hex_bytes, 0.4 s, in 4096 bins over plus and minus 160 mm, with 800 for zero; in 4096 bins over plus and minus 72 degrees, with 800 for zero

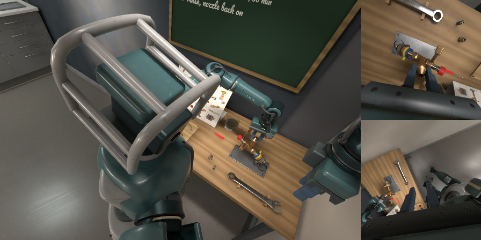R 288 346 138, 1 100 0, -70 0 -71, 28. L 428 672 513, -1 100 0, -88 -1 48, 23. Base. Camera 850, 5 73 68, 100 -7 0

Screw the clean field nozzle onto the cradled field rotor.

800800800800800800BF68078048027FD809D28FF5800800800
